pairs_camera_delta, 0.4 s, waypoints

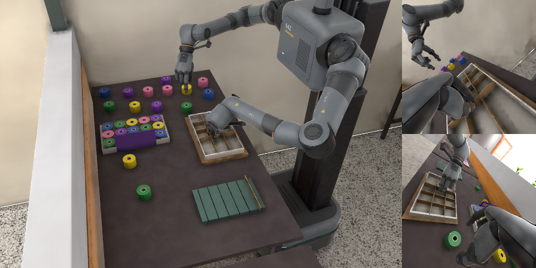R -62 -221 1606, 1 76 65, -30 63 -72, 41, tips 17 7 124, 27 85 125, 6 44 75, -13 40 67. L 62 1 1481, -2 69 73, 14 72 -68, 0, tips 17 -41 122, 24 -54 124, 6 -52 125, -14 -43 56. Base. Camera 997, -1 -76 -65

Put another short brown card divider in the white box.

R: position x=+0 y=+0 z=+0 grip=-1 thumb thumb_x=+0 thumb_y=+0 thumb_z=+0 index index_x=+0 index_y=+0 index_z=+0 middle middle_x=+0 middle_y=+0 middle_z=-1 ring ring_x=+0 ring_y=+0 ring_z=-1 | L: position x=+0 y=+2 z=+2 rotation rx=+0.2 ry=+0.3 rz=-0.1 thumb thumb_x=+1 thumb_y=-9 thumb_z=-3 index index_x=+0 index_y=+5 index_z=-2 middle middle_x=+0 middle_y=+5 middle_z=-2 ring ring_x=+0 ring_y=+0 ring_z=+0 | base forward=+0 left=+0 turn_left=+0.0
